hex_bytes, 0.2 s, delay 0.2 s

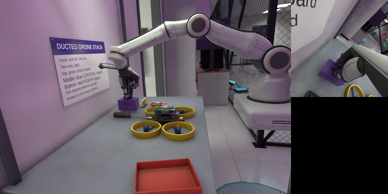R -131 249 1054, 1 100 3, 25 -3 97, 7, tips 22 51 176, 34 80 178, 9 80 178, -14 59 80, -31 59 72. Base. Camera 1215, -2 25 97, 100 8 0

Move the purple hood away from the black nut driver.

7FF80780C800800800FFF800800800800800800800800800800800800800800800800800800
